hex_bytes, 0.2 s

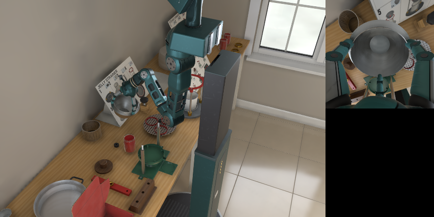R -204 1095 1473, -24 96 17, 96 21 16, 135, tips 0 -76 154, 65 37 154, -66 38 154. Base. Camera 2144, 0 61 79, 100 0 0

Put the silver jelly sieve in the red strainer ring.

9439D874A7A484799330A800800800800800800800800800800800800
